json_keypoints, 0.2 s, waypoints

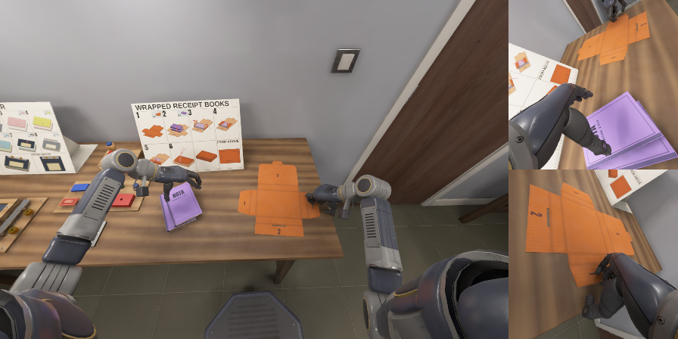R 435 -283 0, -6 -6 -100, 71 70 -9, 28, tips 16 17 106, 16 77 108, 6 43 74, -10 40 66, -21 38 60. L 507 233 63, -4 -1 -100, -44 90 1, 96, tips 15 14 122, 21 -105 125, 4 -109 124, -13 -110 120, -27 -103 103. Base. Head -4 50. Camera 109 -5 651, 64 -5 -77, -7 -100 0
{"right": {"points": [442.7, -275.0, 119.9, 418.3, -299.4, 2.5, 452.3, -265.8, -1.7], "thumb": [15.8, 17.2, 106.5], "index": [16.0, 76.7, 107.6], "middle": [6.0, 43.5, 74.2], "ring": [-9.9, 40.0, 66.5], "little": [-21.4, 38.5, 60.1]}, "left": {"points": [511.6, 234.0, 183.3, 481.0, 284.5, 63.8, 532.6, 180.6, 63.0], "thumb": [15.0, 14.1, 121.8], "index": [20.6, -104.5, 124.5], "middle": [4.0, -108.9, 123.8], "ring": [-12.9, -109.9, 120.3], "little": [-27.3, -103.1, 102.9]}, "base": [0.0, 0.0, 0.000], "head": [-0.071, 0.872]}

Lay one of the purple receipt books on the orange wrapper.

{"right": {"points": [443.0, -275.2, 119.0, 418.6, -299.5, 1.5, 452.5, -266.0, -2.7], "thumb": [15.9, 17.0, 106.3], "index": [16.1, 77.2, 107.3], "middle": [5.8, 43.8, 74.1], "ring": [-9.9, 40.1, 66.3], "little": [-21.1, 38.6, 60.3]}, "left": {"points": [517.7, 232.0, 187.4, 485.8, 281.1, 67.7, 537.6, 177.2, 67.6], "thumb": [15.1, 14.7, 121.1], "index": [20.7, -109.0, 122.1], "middle": [4.0, -109.4, 123.6], "ring": [-12.9, -110.2, 120.2], "little": [-27.7, -107.2, 99.6]}, "base": [0.7, 0.6, -0.001]}
